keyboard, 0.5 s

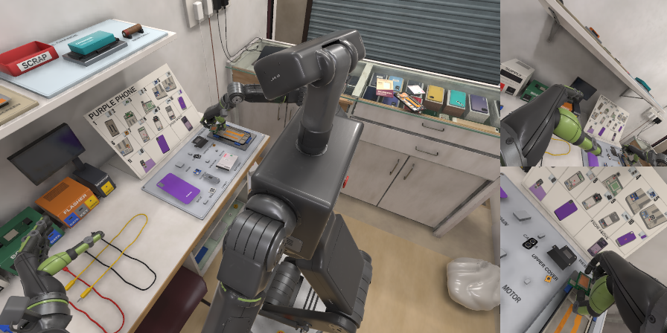R -169 734 875, -1 100 1, -97 -2 24, 22, tips 17 21 107, 17 72 108, 6 44 66, -10 42 59, -22 40 54. L -370 464 245, 19 17 97, 97 11 -21, 96, tips 15 12 123, 21 -106 124, 4 -106 125, -13 -107 122, -28 -104 102. Base. Camera 773, -1 75 66, 100 1 0

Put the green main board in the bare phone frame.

R> d20 f5 w26 i1 e11 x15
